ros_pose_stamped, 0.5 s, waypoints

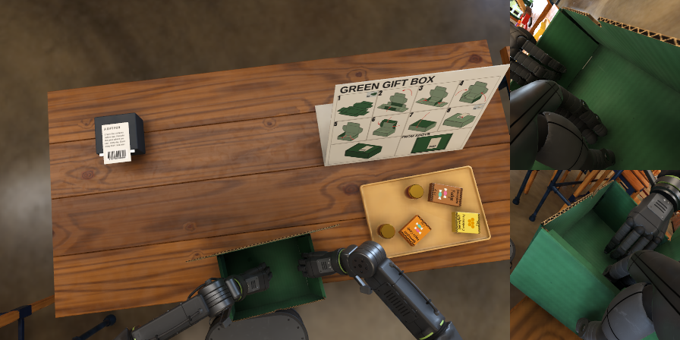R 458 -207 816, 0 5 -100, -11 99 5, 20, tips 13 27 103, 18 59 105, 3 59 105, -11 59 103, -23 56 92. L 447 -48 796, 12 -1 -99, 0 100 -1, 14, tips 12 -26 105, 17 -52 106, 4 -52 105, -11 -53 102, -24 -54 92. Base. Camera 588 -64 1851, 16 -2 -99, -13 -99 0
right_pose: {position: {x: 0.4580, y: -0.2073, z: 0.8160}, orientation: {x: -0.054, y: 0.998, z: 0.027, w: 0.002}}
right_gripper: {position: 0.0201}
right_thumb: {thumb_x: 0.0130, thumb_y: 0.0267, thumb_z: 0.1032}
right_index: {index_x: 0.0182, index_y: 0.0594, index_z: 0.1055}
right_middle: {middle_x: 0.0034, middle_y: 0.0594, middle_z: 0.1053}
right_ring: {ring_x: -0.0106, ring_y: 0.0585, ring_z: 0.1025}
right_little: {little_x: -0.0232, little_y: 0.0559, little_z: 0.0921}
left_pose: {position: {x: 0.4465, y: -0.0479, z: 0.7964}, orientation: {x: -0.002, y: 0.998, z: -0.007, w: 0.062}}
left_gripper: {position: 0.0142}
left_thumb: {thumb_x: 0.0124, thumb_y: -0.0255, thumb_z: 0.1052}
left_index: {index_x: 0.0175, index_y: -0.0523, index_z: 0.1062}
left_middle: {middle_x: 0.0037, middle_y: -0.0524, middle_z: 0.1054}
left_ring: {ring_x: -0.0108, ring_y: -0.0526, ring_z: 0.1024}
left_little: {little_x: -0.0236, little_y: -0.0545, little_z: 0.0919}
base: {forward: 0.0000, left: 0.0000, turn_left: 0.000}

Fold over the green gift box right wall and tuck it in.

right_pose: {position: {x: 0.4600, y: -0.2093, z: 0.8069}, orientation: {x: -0.051, y: 0.999, z: 0.003, w: 0.002}}
right_gripper: {position: 0.0036}
right_thumb: {thumb_x: 0.0173, thumb_y: 0.0602, thumb_z: 0.0867}
right_index: {index_x: 0.0169, index_y: 0.0387, index_z: 0.0981}
right_middle: {middle_x: 0.0034, middle_y: 0.0480, middle_z: 0.1010}
right_ring: {ring_x: -0.0106, ring_y: 0.0533, ring_z: 0.1014}
right_little: {little_x: -0.0232, little_y: 0.0522, little_z: 0.0909}
left_pose: {position: {x: 0.4465, y: -0.0459, z: 0.7864}, orientation: {x: -0.001, y: 0.998, z: 0.000, w: 0.061}}
left_gripper: {position: 0.0184}
left_thumb: {thumb_x: 0.0123, thumb_y: -0.0263, thumb_z: 0.1042}
left_index: {index_x: 0.0188, index_y: -0.0615, index_z: 0.1081}
left_middle: {middle_x: 0.0037, middle_y: -0.0525, middle_z: 0.1054}
left_ring: {ring_x: -0.0108, ring_y: -0.0525, ring_z: 0.1024}
left_little: {little_x: -0.0235, little_y: -0.0552, little_z: 0.0919}
base: {forward: 0.0001, left: -0.0001, turn_left: 0.000}
